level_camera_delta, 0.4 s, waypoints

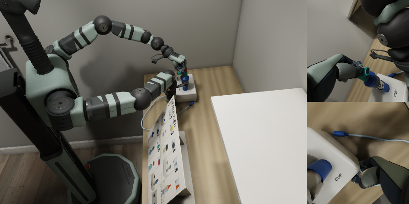R 5 918 963, 7 52 85, -16 85 -50, 7, tips 7 30 103, 21 47 105, 5 51 106, -8 36 47. L 69 756 969, 27 95 -14, -83 30 46, 0, tips 29 -55 86, 17 -35 53, 4 -34 53, -8 -32 50. Base. Camera 1755, -8 70 71, 99 12 0

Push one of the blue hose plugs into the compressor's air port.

R509499502500501499493t508521491i497488495m500486493r500500500 L498519501500500504500t500500500i500500500m501500500r500500500 B500500500
